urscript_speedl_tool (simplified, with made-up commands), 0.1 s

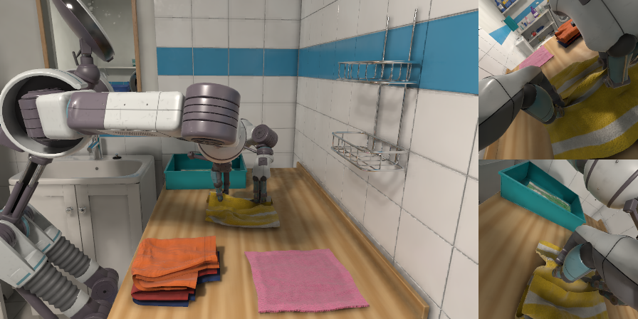R -68 478 1231, 1 100 0, 17 0 98, 1, tips 19 41 154, 26 62 154, 6 63 155. L 81 489 1223, 0 100 -1, 4 1 100, 0, tips 21 -43 153, 30 -61 155, 6 -61 153. Base. Camera 543, 0 26 96, 100 -1 0

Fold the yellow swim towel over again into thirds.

right: speedl(in_tool([0.002, -0.006, -0.113, -0.01, 0.00, 0.05]), a=5)
right: rq_move(255)
right: set_thumb([0.000, 0.000, 0.000])
right: set_index([0.000, 0.000, 0.000])
right: set_middle([0.000, 0.000, 0.000])
left: speedl(in_tool([-0.004, -0.001, -0.112, -0.01, -0.02, -0.10]), a=5)
left: rq_move(255)
left: set_thumb([0.000, 0.000, 0.000])
left: set_index([0.000, 0.000, 0.000])
left: set_middle([0.000, 0.000, 0.000])
set_base([0.000, 0.000, 0.00])
